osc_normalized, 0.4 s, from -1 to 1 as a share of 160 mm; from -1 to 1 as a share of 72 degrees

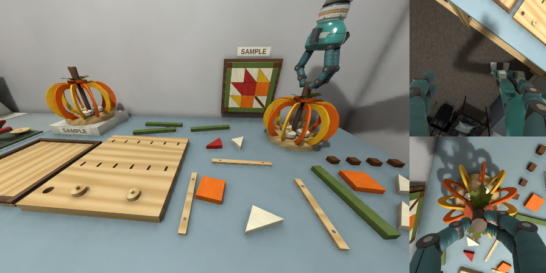R 460 -524 180, 0 0 -100, -100 9 0, 19, tips 0 -19 146, 12 18 146, -12 17 146. L 299 370 317, 0 0 -100, 0 -100 0, 126, tips 0 75 145, 12 -74 147, -12 -74 147. Base. Head -25 29. Camera 190 -39 236, 79 -37 -48, -43 -90 0

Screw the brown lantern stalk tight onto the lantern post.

[-0.001, 0.001, -0.007, -0.001, -0.003, -0.187, 0.98, 0.000, 0.050, -0.024, 0.000, -0.033, -0.016, 0.000, -0.031, -0.016, 0.000, 0.000, 0.000, 0.000, 0.000, 0.000, -1.00, 0.000, 0.000, 0.000, 0.000, 0.000, 0.000, 0.000, 0.000, 0.000, 0.000, 0.000, 0.000, 0.000, 0.000]
